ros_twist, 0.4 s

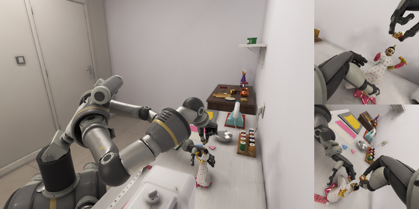R 711 -415 198, 10 -7 -99, 85 52 5, 8, tips 12 24 105, 13 51 105, 5 37 60, -8 34 53, -18 33 48. L 711 -402 76, -35 -90 -27, -91 39 -12, 74, tips 12 4 104, 18 -83 106, 3 -82 106, -11 -83 102, -23 -83 88. Camera 339 -943 567, 29 90 -32, 95 -31 -3

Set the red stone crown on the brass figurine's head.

right_twist: {linear: {x: 0.000, y: 0.000, z: 0.000}, angular: {x: 0.00, y: 0.00, z: 0.00}}
right_gripper: {position: 0.005}
right_thumb: {thumb_x: 0.000, thumb_y: 0.000, thumb_z: 0.000}
right_index: {index_x: 0.000, index_y: 0.000, index_z: 0.000}
right_middle: {middle_x: 0.000, middle_y: 0.000, middle_z: 0.000}
right_ring: {ring_x: 0.000, ring_y: 0.000, ring_z: 0.000}
right_little: {little_x: 0.000, little_y: 0.000, little_z: 0.000}
left_twist: {linear: {x: -0.020, y: -0.053, z: 0.002}, angular: {x: -0.02, y: 0.01, z: -0.07}}
left_gripper: {position: 0.072}
left_thumb: {thumb_x: -0.002, thumb_y: -0.004, thumb_z: 0.000}
left_index: {index_x: 0.000, index_y: 0.000, index_z: 0.000}
left_middle: {middle_x: 0.000, middle_y: 0.003, middle_z: 0.000}
left_ring: {ring_x: 0.000, ring_y: 0.008, ring_z: 0.000}
left_little: {little_x: 0.000, little_y: 0.000, little_z: 0.000}
